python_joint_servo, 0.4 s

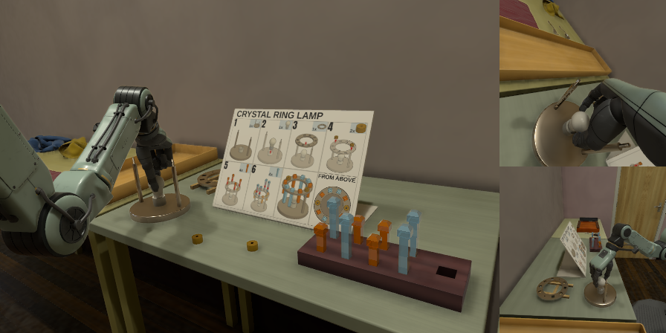R joints -38 17 105 8 -86 -12, 504 397 88, 0 0 -100, 61 79 0, 30, tips 14 22 149, 25 89 150, 8 54 84, -14 50 75. Torso joints 630. Base. Camera 155 -530 397, 56 77 -29, 79 -61 -9
arm.servo_j([-0.671, 0.299, 1.837, 0.141, -1.508, -0.203])
arm.gripper.move(0.030)
arm.move_thumb(0.014, 0.022, 0.149)
arm.move_index(0.025, 0.089, 0.150)
arm.move_middle(0.008, 0.054, 0.084)
arm.move_ring(-0.014, 0.050, 0.075)
torso.move(0.630)
base.move(0.000, 0.000, 0.000)

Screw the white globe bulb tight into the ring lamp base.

arm.gripper.move(0.008)
arm.move_thumb(-0.002, 0.039, 0.149)
arm.move_index(0.042, 0.073, 0.149)
arm.move_middle(0.008, 0.054, 0.083)
